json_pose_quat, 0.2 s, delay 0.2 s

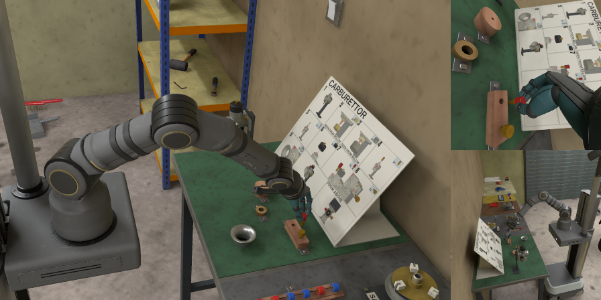R 615 -30 57, 21 -23 -95, 75 67 0, 11, tips 13 26 104, 20 50 105, 6 50 105. Base. Camera 89 -865 903, 27 78 -56, 95 -29 6
{"arm": {"position": [0.615, -0.030, 0.057], "rotation": [0.143, 0.404, 0.901, -0.065], "gripper": 0.011, "thumb": [0.013, 0.026, 0.104], "index": [0.020, 0.050, 0.105], "middle": [0.006, 0.050, 0.105]}, "base": [0.000, 0.000, 0.000]}

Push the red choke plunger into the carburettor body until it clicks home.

{"arm": {"position": [0.615, -0.028, 0.065], "gripper": 0.000, "thumb": [0.014, 0.034, 0.101], "index": [0.019, 0.045, 0.103], "middle": [0.005, 0.045, 0.103]}}
